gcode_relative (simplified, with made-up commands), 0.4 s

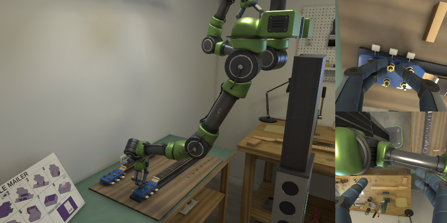R 221 -274 1747, -17 4 -98, 99 0 -17, 90, tips 0 -54 146, 12 53 147, -12 53 147. L 577 219 930, 0 1 -100, 9 -100 -1, 13, tips 0 15 146, 12 -14 146, -12 -15 147. Base. Camera -215 1189 1672, 53 -81 -27, -84 -55 1

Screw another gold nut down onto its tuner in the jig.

T1 G91 G1 X0.0 Y0.0 Z0.0 A0.0 B0.0 C0.0 S90.1
T2 G91 G1 X1.0 Y1.2 Z-2.3 A0.1 B0.3 C44.9 S3.9
T2 M100 (thumb) 0.0 -5.2 0.0
T2 M100 (index) 0.0 3.9 1.0
T2 M100 (middle) 0.0 5.4 0.0
